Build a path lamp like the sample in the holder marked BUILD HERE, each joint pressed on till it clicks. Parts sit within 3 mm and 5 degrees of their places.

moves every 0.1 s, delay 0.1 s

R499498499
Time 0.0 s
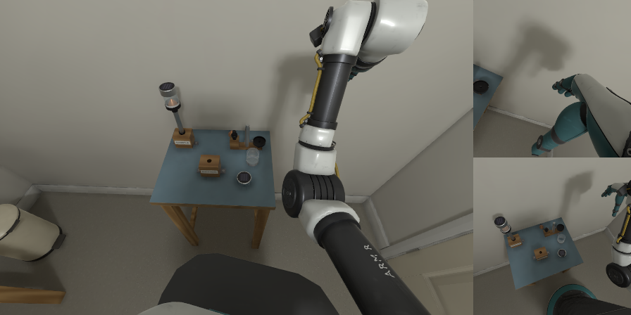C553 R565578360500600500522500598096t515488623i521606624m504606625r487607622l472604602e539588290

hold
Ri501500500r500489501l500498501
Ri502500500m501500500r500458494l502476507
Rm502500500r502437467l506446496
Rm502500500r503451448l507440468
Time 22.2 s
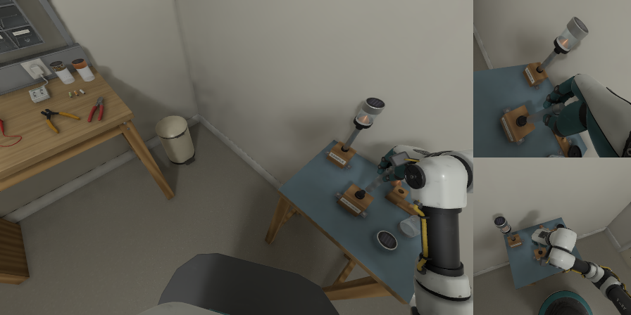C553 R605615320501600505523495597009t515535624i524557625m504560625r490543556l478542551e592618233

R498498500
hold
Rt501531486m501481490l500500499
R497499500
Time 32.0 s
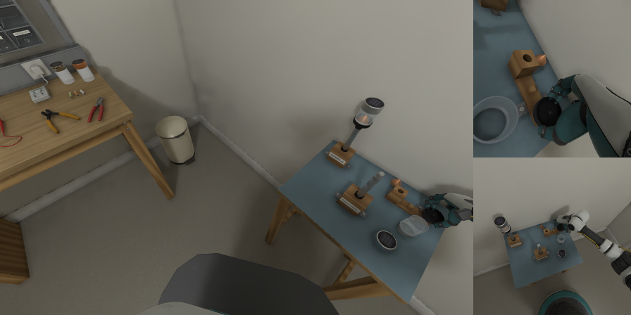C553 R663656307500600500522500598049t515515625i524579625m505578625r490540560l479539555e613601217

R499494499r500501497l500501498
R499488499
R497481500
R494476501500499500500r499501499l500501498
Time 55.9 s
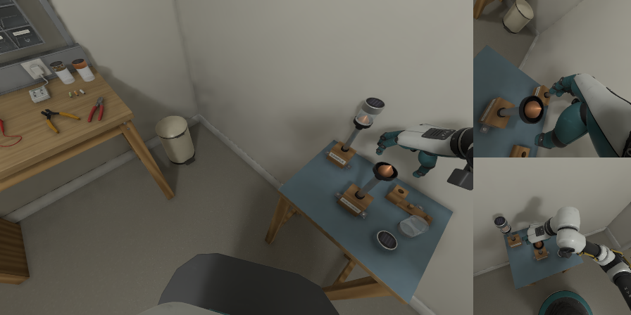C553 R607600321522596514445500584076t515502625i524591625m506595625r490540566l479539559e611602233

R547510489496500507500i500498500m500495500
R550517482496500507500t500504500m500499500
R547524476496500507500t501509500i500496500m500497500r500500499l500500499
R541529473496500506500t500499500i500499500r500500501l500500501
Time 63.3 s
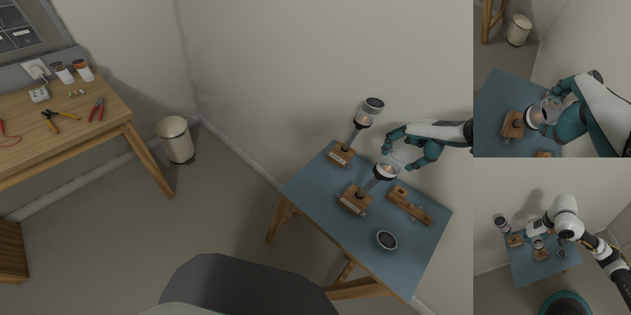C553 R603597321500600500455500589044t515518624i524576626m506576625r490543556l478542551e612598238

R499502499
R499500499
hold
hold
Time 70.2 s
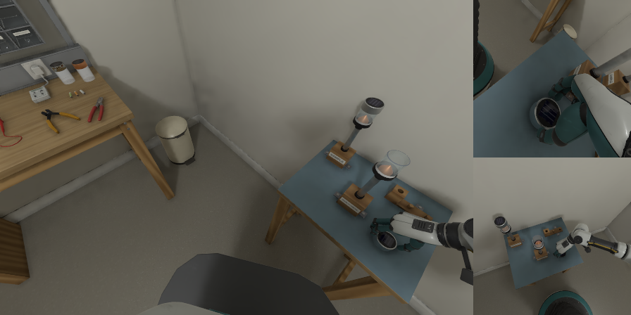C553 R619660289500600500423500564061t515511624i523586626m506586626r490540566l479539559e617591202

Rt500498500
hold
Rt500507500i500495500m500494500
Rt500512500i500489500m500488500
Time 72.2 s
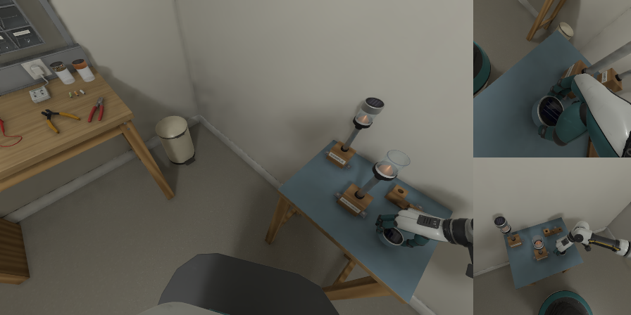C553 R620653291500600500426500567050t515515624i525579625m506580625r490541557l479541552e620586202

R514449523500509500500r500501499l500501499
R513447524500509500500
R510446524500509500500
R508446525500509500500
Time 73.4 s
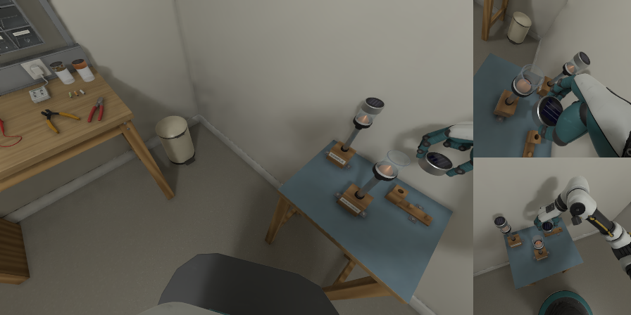C553 R622593317500600500453500588050t515515624i525579625m506580625r490542556l478542551e622584228

R463468510
R465483505500500500500
R470498502
R477511500
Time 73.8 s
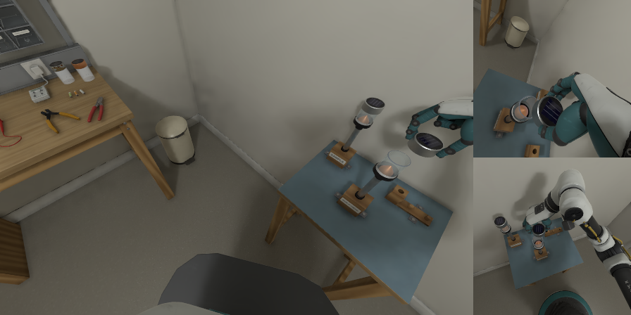C553 R609582320500600500454500589050t515515624i525579625m506580625r490542556l478542551e616589243

R485517499
R492517499
R496511499
R498504500
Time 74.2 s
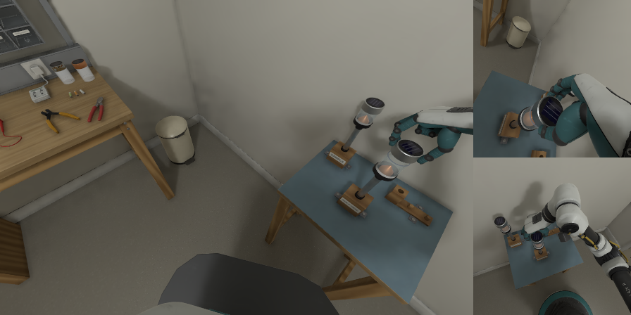C553 R604589320500600500454500589050t515515624i525579625m506580625r490542556l478542551e613594242

hold
hold
hold
R499499499
R499501499
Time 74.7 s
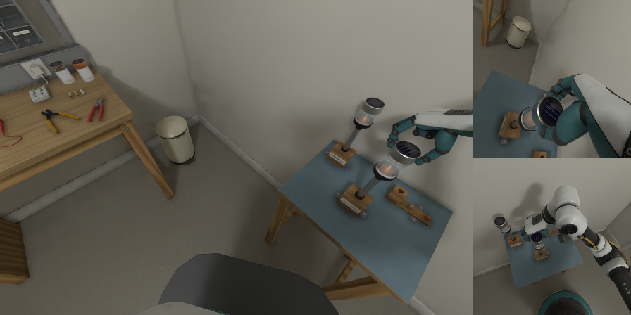C553 R604590321500600500454500589050t515515624i525579625m506580625r490542556l478542551e613595242

R498503499
R498503500
R498503500
R499503500
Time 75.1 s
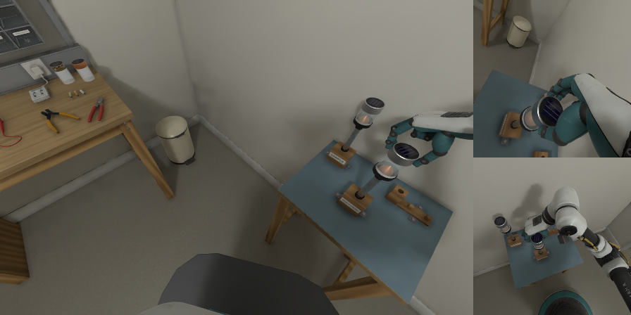C553 R603591321500600500454500589050t515515624i525579625m506580625r490542556l478542551e613595241

R499503499
R499503499
hold
hold
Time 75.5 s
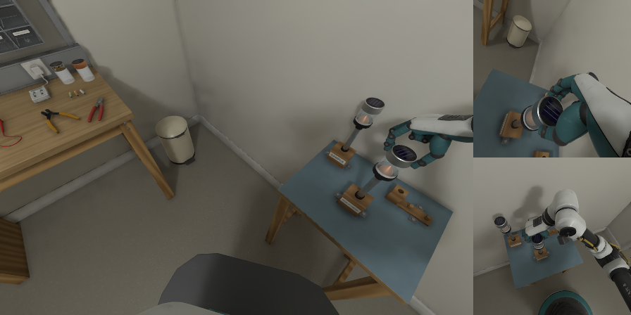C553 R604593320500600500454500589050t515515624i525579625m506580625r490542556l478542551e613596240

hold
R498501500
R498505500
R499507499
R499508499
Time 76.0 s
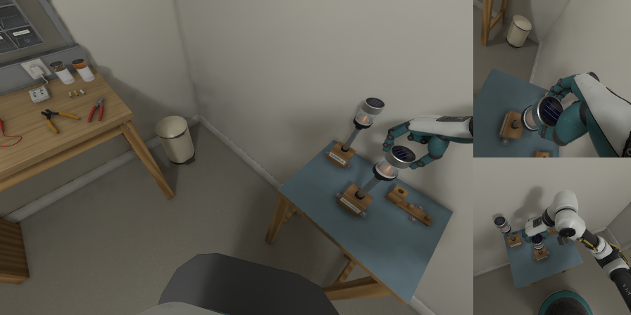C553 R604594321500600500454500589050t515515624i525579625m506580625r490542556l478542551e612597239

R499511500
R499512500
R500512500
hold
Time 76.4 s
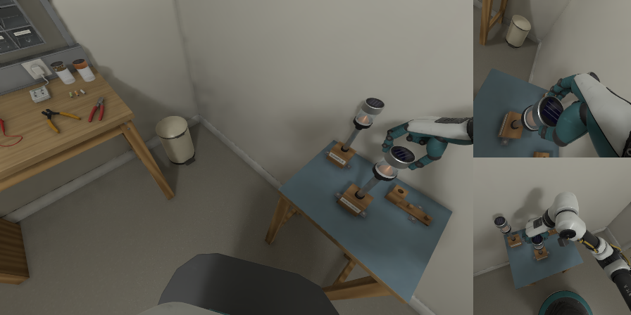C552 R604595321501600501454499589050t515515624i525579625m506579625r490542556l478542551e613597239

R500507501
R500502500
R499498500
R499494500
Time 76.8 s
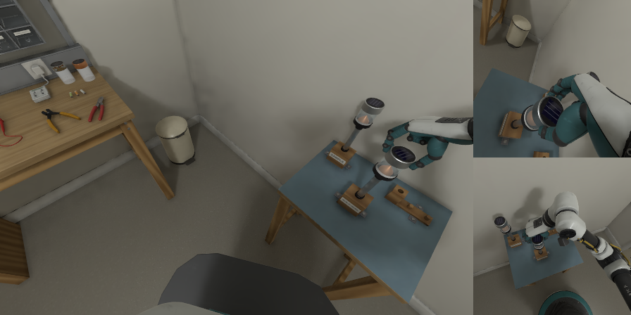C553 R604595321500600501454500589050t515515624i525579625m506579625r490542556l478542551e613597239

R498491500
R498490500
R498492499
hold
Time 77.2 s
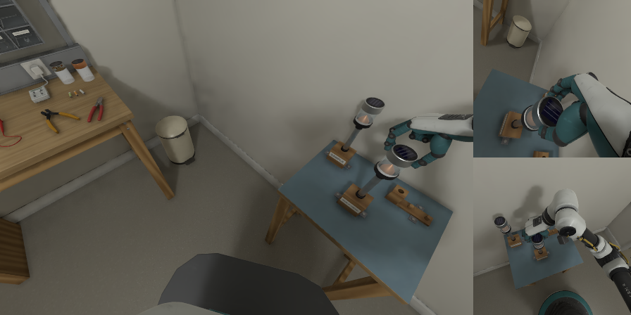C553 R603593321500600500454500589050t515515624i525579625m506579625r490542556l478542551e612596240

hold
hold
R499501499
R498504499t503537490i498482497m500481495r500501500
R498504499t501513499i499494500m500493499
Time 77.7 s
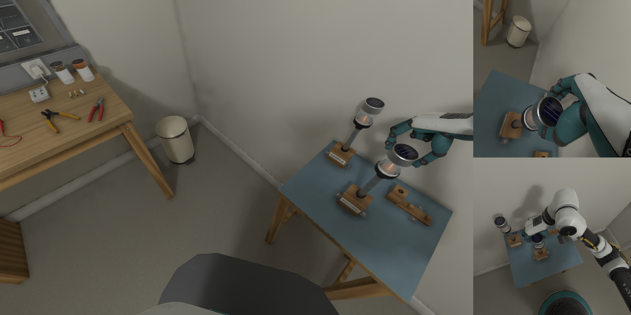C553 R604592321500600500454500589050t515515624i525579625m506579625r490542556l478542551e613596240

R498502500t500499500i500501500m500501500r500499500
R499500500t500497500i500503500m500503500r500499500
Rt500496500i500505500m500505500
Rt500489499i499511500m500511500r500499504l500498504
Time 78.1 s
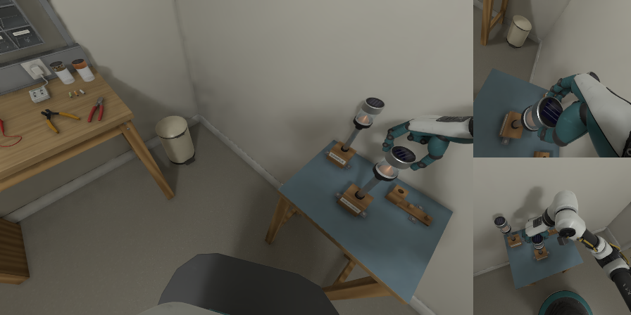C553 R603594321500600500454500589055t515512624i525581626m506581625r490542556l478542551e612596239

Rt500493500i499507500m500508500l500499503
Rt500498500i499502500m500501500r500499507l501498506
Ri500498500
Rr500500504l500500503
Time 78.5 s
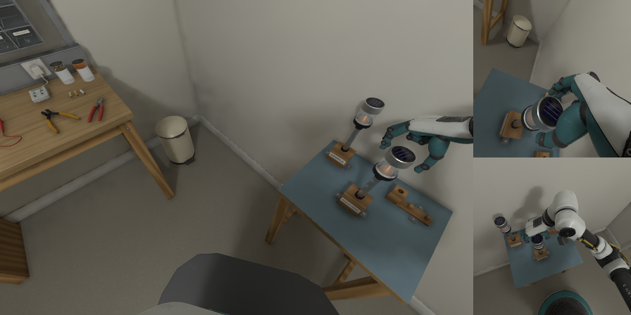C553 R604594321500600500454500589071t515504624i524589626m506590625r490541561l478540555e612596239

R498496499t501501500r500500502l500500502
R498490499r500500502l500500502
R498484499t500497500i500504500m500504500
R498479499
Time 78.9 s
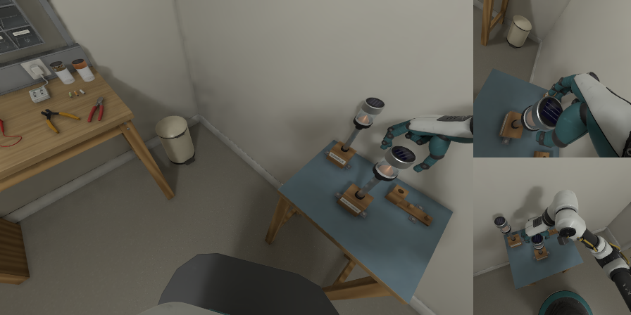C553 R603593320500600500454500589067t515505624i524588626m506587626r490540565l478539559e612596240

R493478496t500497500
R484478491
R474481485m500501500
R467485480
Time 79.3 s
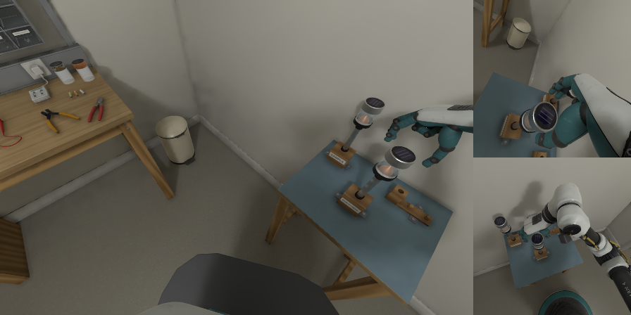C553 R601585319500600500454500589074t515502624i524591626m506591626r490540566l478539559e613593242

R464490479
R468494481
R475497486
R483500491
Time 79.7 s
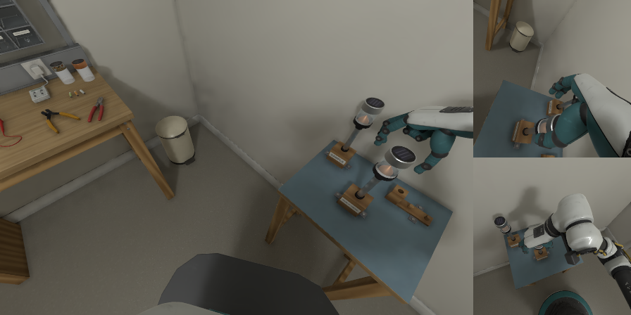C553 R588581311501600500454500589075t515502624i524592626m506592626r490540566l478539559e615592239

R489502495
hold
hold
hold
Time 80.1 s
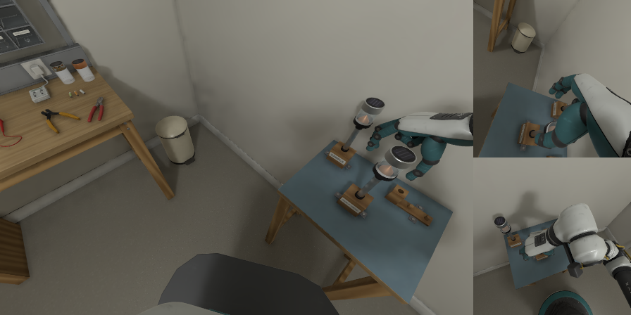C553 R584582309500600500454500589075t515502624i524592626m506592626r490540566l478539559e615593238

hold
hold
hold
hold
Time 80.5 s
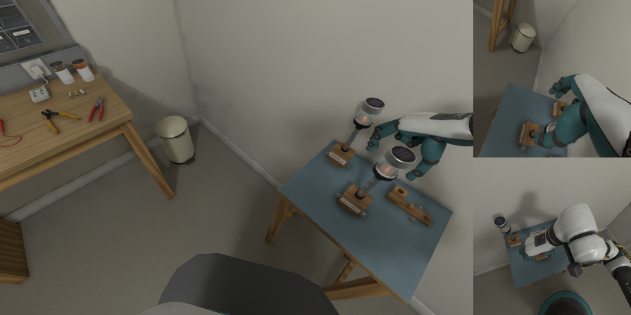C553 R584582309500600500454500589075t515502624i524592626m506592626r490540566l478539559e615593238

hold
hold
hold
hold
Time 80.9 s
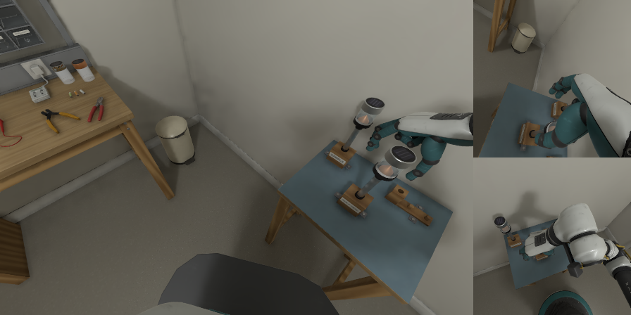C553 R584582309500600500454500589075t515502624i524592626m506592626r490540566l478539559e615593238

done
